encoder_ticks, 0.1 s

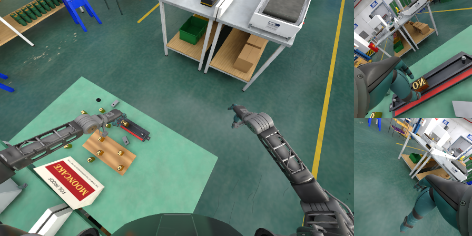R joints -4 50 -13 117 28 -63 33, 479 -330 900, 0 0 -100, 100 0 0, 96, tips 15 -12 123, 21 106 124, 4 106 125, -13 107 122. L joints 56 77 -93 105 63 -22 11, 471 351 854, 1 1 -100, -87 50 0, 27, tips 15 -17 124, 15 -75 126, 7 -44 66, -10 -42 59. Torso joints 427. Camera 216 0 1565, 36 0 -93, 0 -100 0
2003,2621,1903,3384,2372,1335,2419,96,15,-12,123,21,106,124,4,106,125,-13,107,122,2689,2920,994,3247,2761,1802,2172,27,15,-17,124,15,-75,126,7,-44,66,-10,-42,59,427

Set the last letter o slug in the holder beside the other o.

2003,2621,1903,3384,2372,1335,2419,96,15,-12,123,21,106,124,4,106,125,-13,107,122,2661,2968,1036,3316,2552,1806,2319,28,15,-17,124,15,-77,126,7,-44,72,-10,-41,65,427
